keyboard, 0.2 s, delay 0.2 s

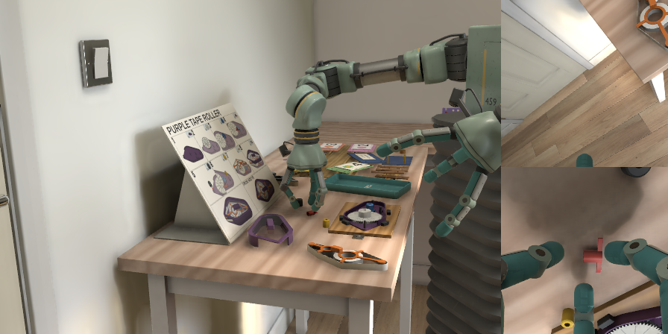R 123 408 1333, 0 100 1, 100 0 8, 39, tips 0 -28 146, 24 14 146, -24 13 146. L 254 239 857, -70 64 32, 47 8 88, 142, tips 0 82 147, 71 -41 147, -71 -41 147. Base. Camera 441, -1 23 97, 100 4 0

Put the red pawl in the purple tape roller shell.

R> a1 s1 q2 x1
